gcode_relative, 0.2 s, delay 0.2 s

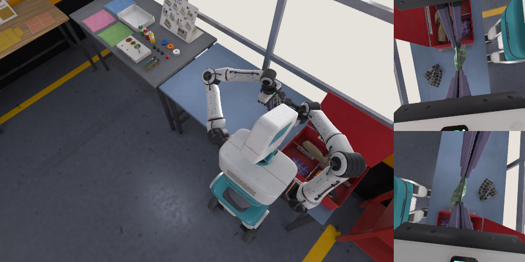R 366 41 370, 14 34 -93, 99 -3 14, 3. L 370 141 387, 13 -18 -98, -99 3 -14, 3. Base. Camera -379 -138 1489, 30 39 -87, 69 -72 -8

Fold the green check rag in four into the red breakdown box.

T1 G91 G1 X4.9 Y-24.4 Z4.4 A-0.7 B0.1 C0.0 S0.0
T2 G91 G1 X4.8 Y-23.4 Z4.3 A0.0 B-0.2 C0.0 S5.9
